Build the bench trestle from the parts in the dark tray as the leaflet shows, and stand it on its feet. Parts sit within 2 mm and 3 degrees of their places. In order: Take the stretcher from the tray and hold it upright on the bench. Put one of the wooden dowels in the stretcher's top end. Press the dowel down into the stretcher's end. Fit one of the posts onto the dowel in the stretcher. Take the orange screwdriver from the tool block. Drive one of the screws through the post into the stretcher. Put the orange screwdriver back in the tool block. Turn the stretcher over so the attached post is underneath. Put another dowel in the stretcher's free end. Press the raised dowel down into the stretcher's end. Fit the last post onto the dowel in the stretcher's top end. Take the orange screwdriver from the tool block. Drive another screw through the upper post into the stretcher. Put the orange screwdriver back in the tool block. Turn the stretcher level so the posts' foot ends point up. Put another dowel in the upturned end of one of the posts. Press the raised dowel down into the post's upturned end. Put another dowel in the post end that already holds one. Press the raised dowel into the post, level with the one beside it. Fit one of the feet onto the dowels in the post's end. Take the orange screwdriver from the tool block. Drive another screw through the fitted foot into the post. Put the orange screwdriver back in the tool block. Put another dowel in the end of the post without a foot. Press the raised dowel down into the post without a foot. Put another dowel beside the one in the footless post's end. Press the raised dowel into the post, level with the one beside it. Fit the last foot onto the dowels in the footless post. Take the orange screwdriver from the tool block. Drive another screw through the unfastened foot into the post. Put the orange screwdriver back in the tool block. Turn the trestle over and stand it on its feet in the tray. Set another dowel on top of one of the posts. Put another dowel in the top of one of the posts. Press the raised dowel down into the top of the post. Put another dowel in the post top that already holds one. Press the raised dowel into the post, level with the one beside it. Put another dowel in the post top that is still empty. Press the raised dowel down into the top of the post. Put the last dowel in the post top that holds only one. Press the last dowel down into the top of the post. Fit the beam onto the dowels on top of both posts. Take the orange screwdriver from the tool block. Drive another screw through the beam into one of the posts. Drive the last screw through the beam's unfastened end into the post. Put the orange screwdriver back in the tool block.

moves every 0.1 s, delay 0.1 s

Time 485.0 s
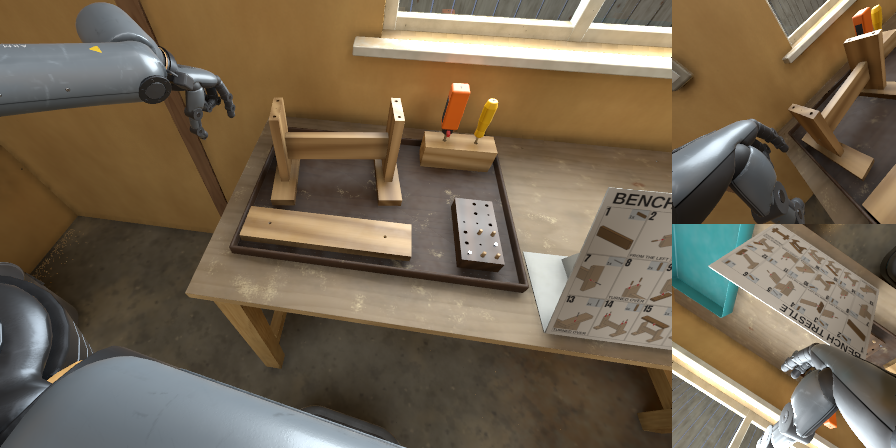C553 R646551343525500597500600500091t517493623i528600625m506601624r483600621e621522210 L436594390500600500467500406044t517494620i527410626m506456575r487460567e386524290

L545510482500503500500t500490494i499510485
L546510482500503499500t500491498i499509490
L546510483500503499500t500489500i499510496e509504518
L545511484500504500500t500492500i499510499e512504521
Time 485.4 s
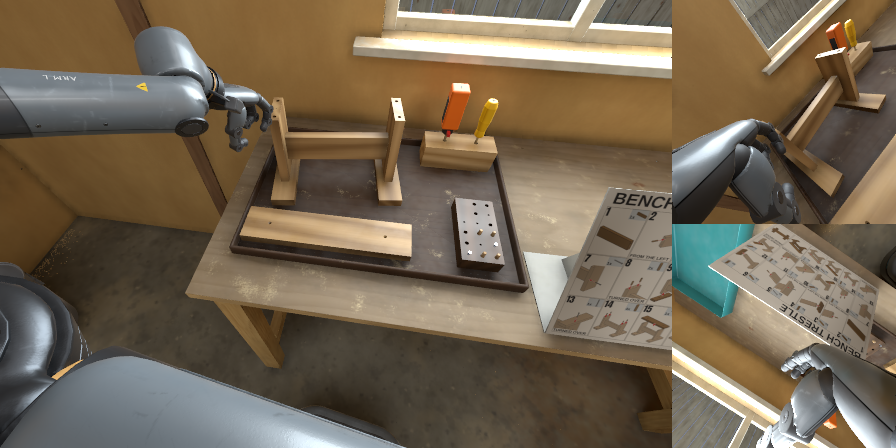C553 R646551343525500597500600500091t517493623i528600625m506601624r483600621e621521210 L456598382500600500463500407025t517480608i527422611m506456575r487460567e388526295

L546511485500504500500i499511499
L546512485500503500500t501500498i500505497m500500498r500500499
L546512486500503500500t500507500i500502500m500500499
L546512486500503500500t500502500i500502501
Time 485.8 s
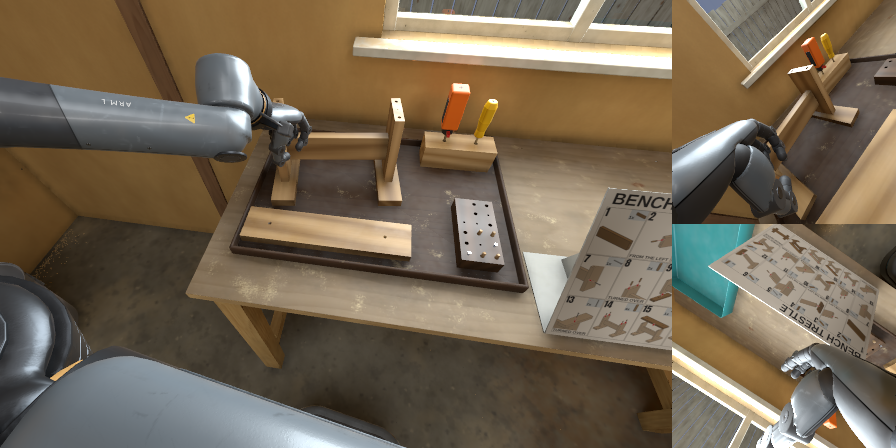C553 R646552343525500597500600500091t517493623i528600625m506601624r483600621e621522210 L478604375500600500458500409009t517471607i526435608m506456575r487460567e394530305

L546512487500503500500t500499501m500500501e525511527
L546512488500503499500t500496500r500500501e527510526
L547513488500503499500t500495498i499506497m500500499r500499500
L545514488500503500500t501487494i499513493m500500497r500500498
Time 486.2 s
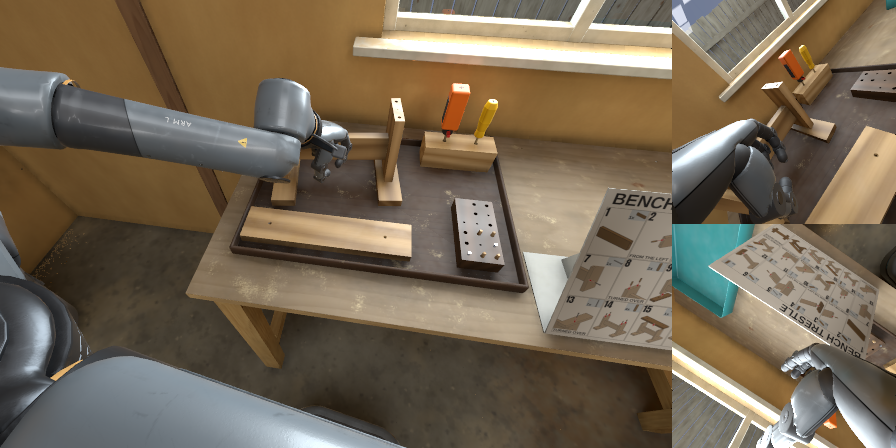C553 R646551343525500597500600500091t517493623i528600625m506601624r483600621e621521210 L496608370500600500454500411010t518473608i525437609m506456575r487460566e405535317

L546514489500503500500t500499500i500501500m500501500r500499500
L546514490501503500500i501494503m500500501r500500501
L546514491501503500500m500500502e538515518
L546515491500503500500e540513514
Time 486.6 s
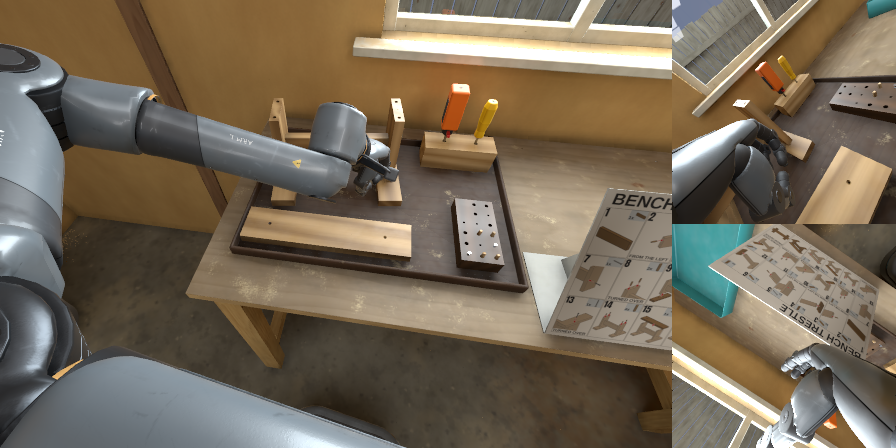C553 R646552343525500597500600500091t517493623i528600625m506601624r483600621e621522210 L518615365500600500450500414002t518468606i525441608m506457574r487459566e419543327

L547515491500503499500e541515512
L547515492500503499500e542515509
L545515493e543514506
L546516493501503500500
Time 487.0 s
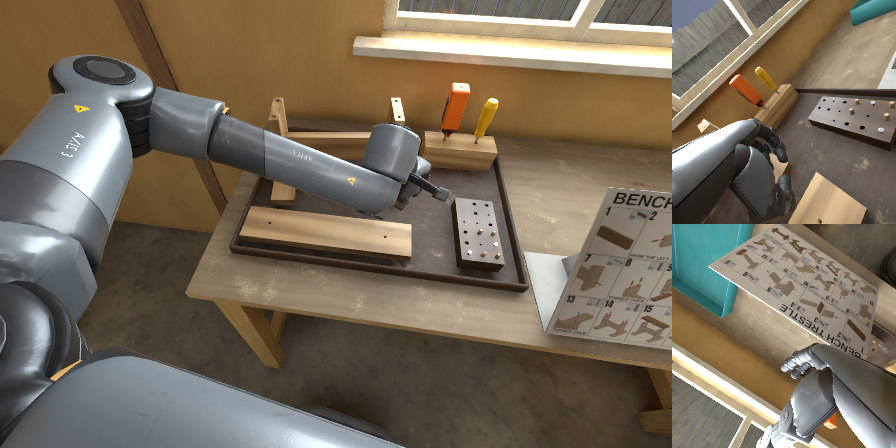C553 R646551343526500597500600500091t517493623i528600625m506601624r483600621e621522210 L538622361500600499446499416007t517470607i525437609m506456575r487460567e437548332

L546517494501503500500
L546517494501503499500
L546516494500503499500e544513493
L545516495500503499500e545512490
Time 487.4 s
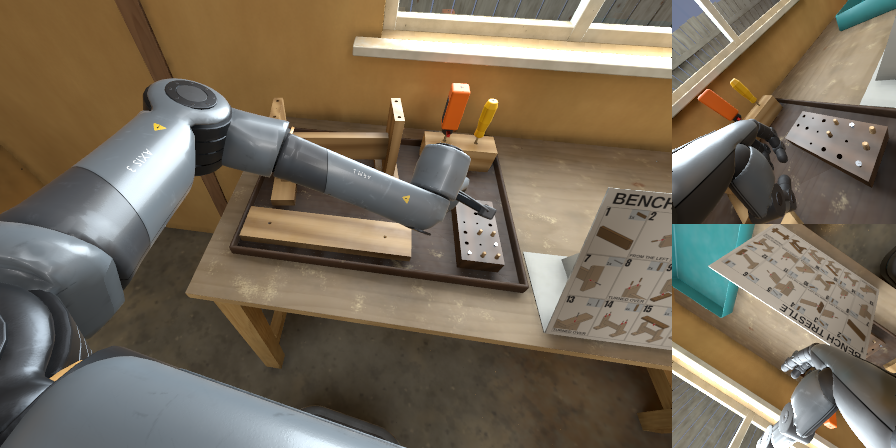C553 R646551343525500597500600500091t517493623i528600625m506601624r483600621e620522210 L558629358500600500443500418007t517470607i525437609m506456575r487460567e457555332

L544515495501503499500e542514486
L533512496e532512487
L522508498501501500500e523505490
L511504500e512503494
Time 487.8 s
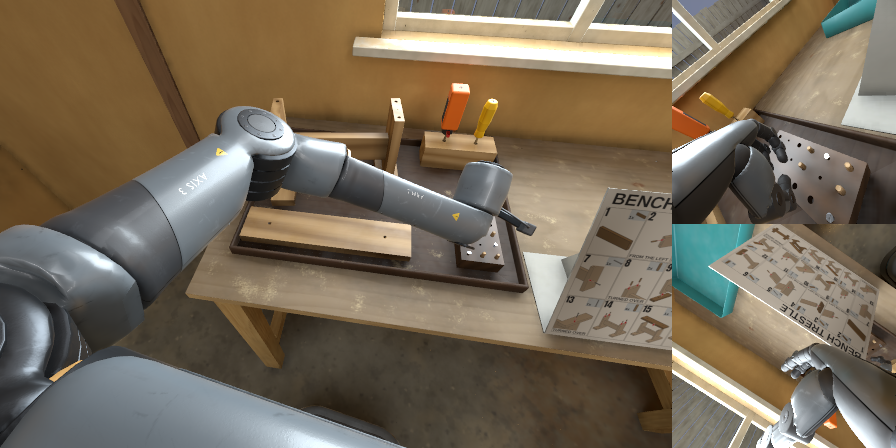C553 R646552343525500597500600500091t517493623i528600625m506601624r483600621e620522210 L576636356500600500440500420007t517470607i525437609m506456575r487460567e474560327

L504501500500501499500
hold
hold
L500500500
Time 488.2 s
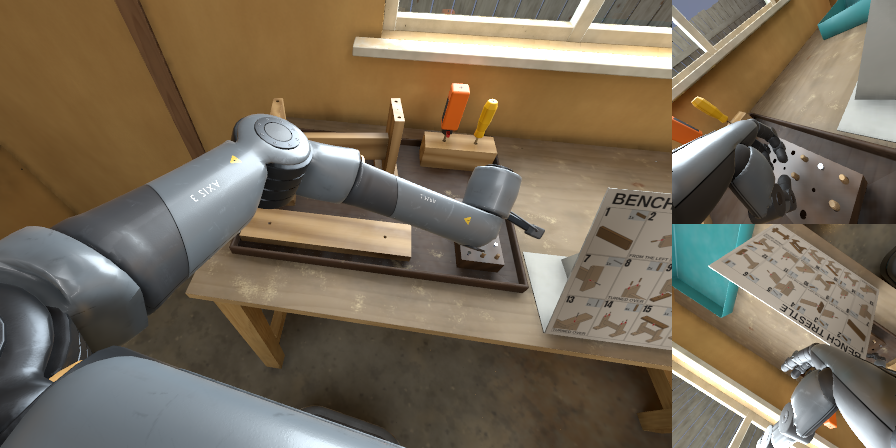C553 R646551343525500597500600500091t517493623i528600625m506601624r483600621e621522210 L580637356500600500439500421007t517470607i525437609m506456575r487460567e478561326

hold
hold
hold
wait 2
L500500501
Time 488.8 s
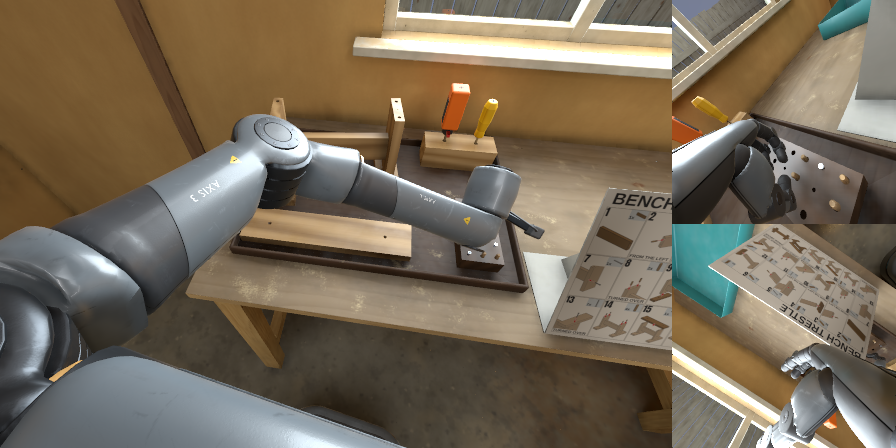C553 R646552343525500597500600500091t517493623i528600625m506601624r483600621e621522210 L580637356500600500439500421007t517470607i525437609m506456575r487460567e478561326

L501500501
hold
L500500500
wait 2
L499503499
